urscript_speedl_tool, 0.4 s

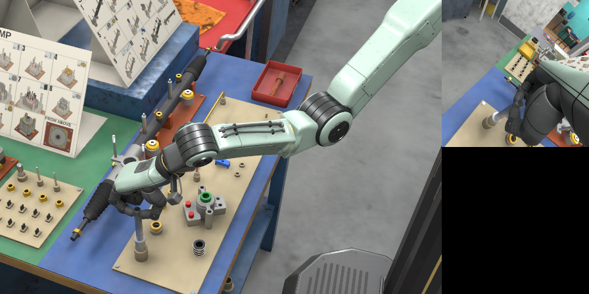R -134 978 831, 0 100 0, -96 0 27, 2, tips 23 40 129, 24 70 131, 8 53 84, -13 49 75. Camera 2034, 3 68 74, 100 -5 0

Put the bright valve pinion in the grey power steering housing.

speedl(in_tool([0.000, -0.001, -0.038, 0.00, 0.00, 0.00]), a=5)
rq_move(255)
set_thumb([0.000, 0.000, 0.000])
set_index([0.002, -0.003, -0.001])
set_middle([0.000, 0.000, -0.009])
set_ring([0.000, 0.003, -0.006])
